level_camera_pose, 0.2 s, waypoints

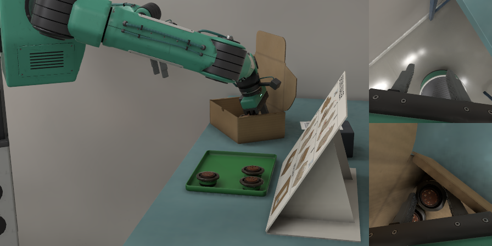R 239 565 1841, 34 93 12, -39 26 -88, 55. L -93 449 2129, 17 98 9, 47 0 -88, 60. Base. Camera 1475, -1 29 96, 100 2 0
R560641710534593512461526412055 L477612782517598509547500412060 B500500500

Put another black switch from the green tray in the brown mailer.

R560642710533593512461525412070
